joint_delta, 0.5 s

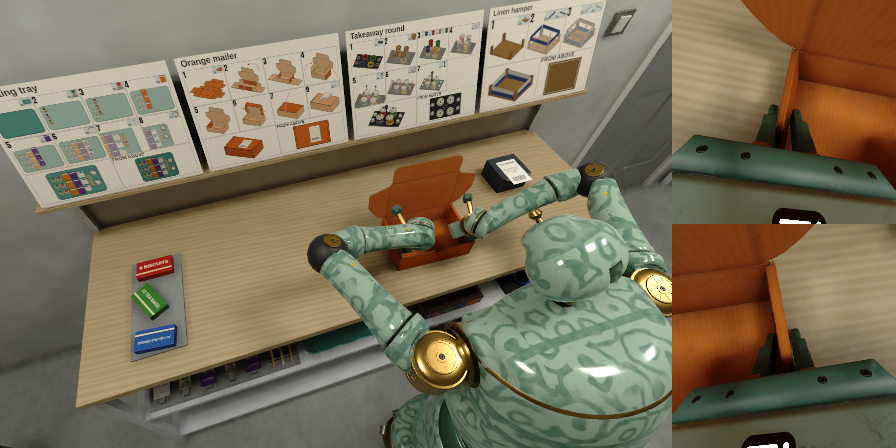R joints 115 23 -120 113 81 -89 124, 553 -118 24, 53 -15 -84, -1 -98 17, 21. L joints 111 30 -112 115 80 -91 119, 557 124 43, 53 9 -84, -2 -99 -12, 19. Torso joints 199. Base. Camera -43 478 1007, 59 -17 -79, -28 -96 -1

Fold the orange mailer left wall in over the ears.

R492499494498483500508499 L484499491491479502503495 T499 B500500500
